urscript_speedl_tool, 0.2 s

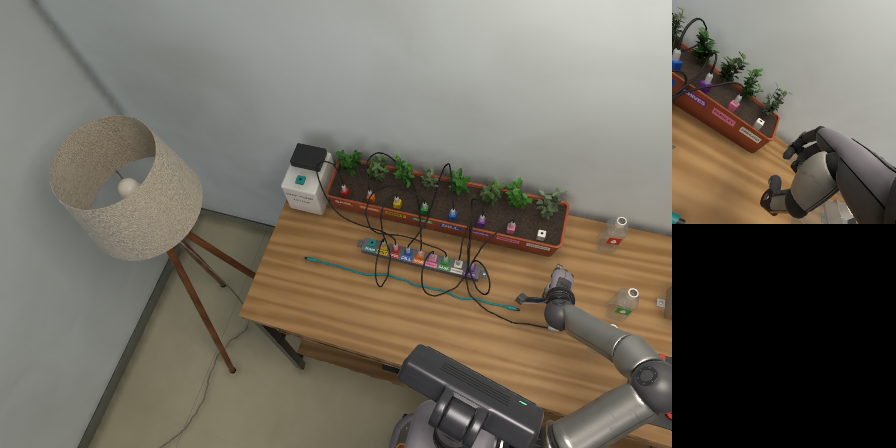R 346 1461 521, -7 97 24, 50 -17 85, 15, tips 14 20 91, 14 59 91, 6 37 62, -8 33 56. Base. Camera 2460, -13 89 45, 99 15 0

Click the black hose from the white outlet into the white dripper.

speedl(in_tool([-0.048, -0.082, 0.064, 0.10, -0.62, -0.28]), a=5)
rq_move(206)
set_thumb([0.000, 0.000, 0.000])
set_index([0.000, 0.000, 0.000])
set_middle([0.000, 0.000, 0.000])
set_ring([0.000, 0.000, 0.000])
set_base([0.000, 0.000, 0.00])
